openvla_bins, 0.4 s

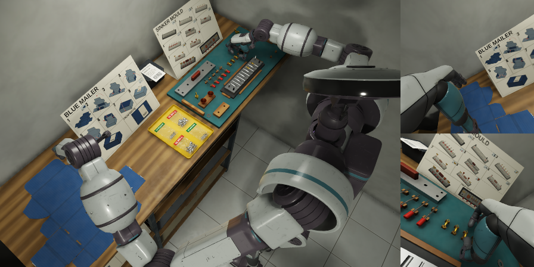R 203 -438 1828, -4 54 84, -79 -53 30, 16, tips 24 32 134, 25 84 136, 9 54 92. L -443 105 1195, -3 54 84, 86 45 -26, 119, tips 21 13 152, 30 -130 154, 6 -130 154. Base. Camera 1342, 3 -54 -84

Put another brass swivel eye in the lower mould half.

128 131 133 130 127 131 35 128 128 128 128 128 128 128 128 128 128 128 128 128 128 128 255 128 128 128 128 128 128 128 128 128 128 128 128
